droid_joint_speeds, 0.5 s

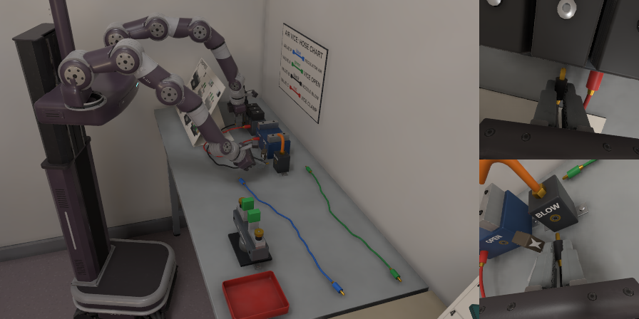R joints -8 75 45 32 131 32 53, 640 -19 49, 65 49 -58, 33 -87 -37, 13. L joints 12 76 7 70 -26 25 -148, 529 331 46, 3 20 -98, 36 -92 -17, 14. Torso joints 892. Base. Camera 632 -1367 897, -5 85 -53, 100 6 2

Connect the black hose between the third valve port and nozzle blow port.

[-0.01, 0.12, -0.20, -0.01, -0.15, -0.07, 0.16, 1.00, 0.01, 0.02, -0.02, -0.02, 0.03, 0.02, -0.06, 1.00, 0.000, 0.000, 0.000, 0.000]
